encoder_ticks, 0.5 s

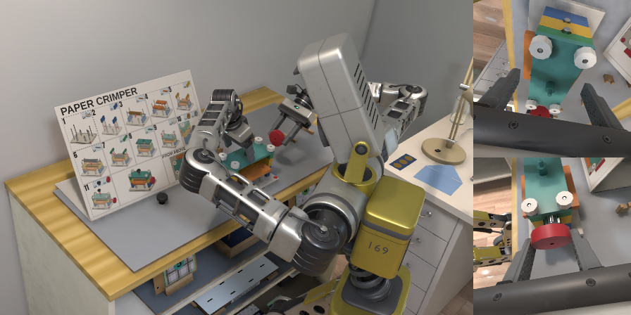R joints 64 105 -67 114 -40 64 105, 339 -336 127, 25 70 -67, 95 -31 3, 49. L joints 101 -3 -88 74 -67 74 -34, 397 -167 148, -14 -38 -91, 94 -33 0, 86. Torso joints 326. Base. Camera -96 1053 1016, 31 -77 -56, -89 -44 10
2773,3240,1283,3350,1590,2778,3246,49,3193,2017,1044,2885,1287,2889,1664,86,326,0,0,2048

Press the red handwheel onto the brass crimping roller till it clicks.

2784,3237,1230,3337,1586,2767,3233,39,3189,2016,1041,2886,1283,2883,1662,86,328,0,0,2048
